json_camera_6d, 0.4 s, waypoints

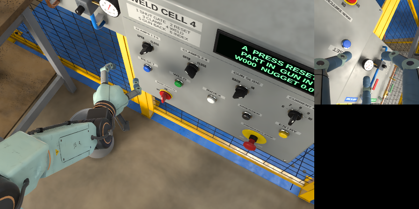R -108 -72 963, 17 -56 81, -99 -12 12, 71, tips 0 -44 146, 37 22 147, -37 22 147. Camera 1941, -5 -42 -91
{"arm": {"position": [-0.108, -0.072, 0.963], "rotation": [-0.036, 0.816, 0.577, -0.986, -0.125, 0.115], "gripper": 0.071, "thumb": [0.000, -0.044, 0.146], "index": [0.037, 0.022, 0.147], "middle": [-0.037, 0.022, 0.147]}}

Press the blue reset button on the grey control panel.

{"arm": {"position": [-0.106, -0.072, 0.966], "rotation": [-0.032, 0.809, 0.587, -0.987, -0.119, 0.110], "gripper": 0.071, "thumb": [0.000, -0.044, 0.146], "index": [0.038, 0.022, 0.147], "middle": [-0.038, 0.022, 0.147]}}
